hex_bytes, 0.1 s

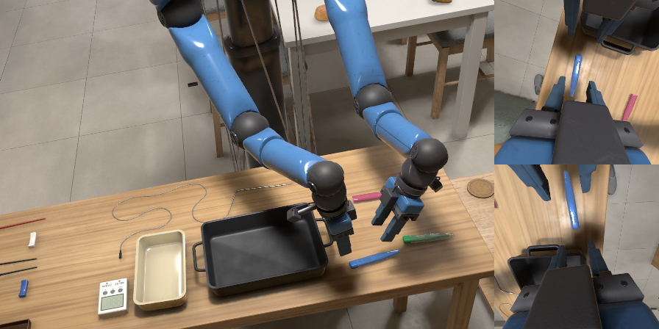R 82 1081 863, 12 99 3, 26 0 -97, 42. L 184 1076 888, -42 90 -11, -26 0 97, 42. Base. Camera 1190, -9 68 73, 99 13 0

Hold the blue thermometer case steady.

8008008008008008008D37FF8017F78008008008C4800800800
